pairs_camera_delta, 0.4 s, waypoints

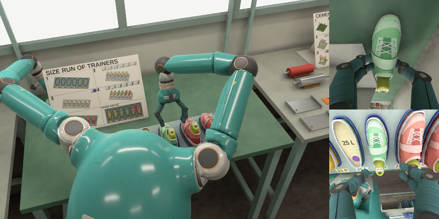R 33 47 1250, 15 90 40, 96 -23 16, 69, tips 0 -43 146, 12 42 147, -12 42 147. L -520 -67 1537, 39 62 68, -20 -66 72, 42, tips 0 30 146, 12 -30 147, -12 -28 147. Base. Camera 1015, -2 -74 -67

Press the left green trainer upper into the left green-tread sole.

R: position x=+87 y=-19 z=-68 rotation rx=+9.2 ry=-3.0 rz=+2.2 grip=+32 thumb thumb_x=+0 thumb_y=-16 thumb_z=+0 index index_x=+0 index_y=+16 index_z=+0 middle middle_x=+0 middle_y=+16 middle_z=+0 | L: position x=-1 y=-20 z=-19 rotation rx=+0.0 ry=+0.0 rz=+0.0 grip=-17 thumb thumb_x=+0 thumb_y=-35 thumb_z=-16 index index_x=+0 index_y=+29 index_z=-10 middle middle_x=+0 middle_y=+27 middle_z=-9 | base forward=+0 left=+0 turn_left=+0.0
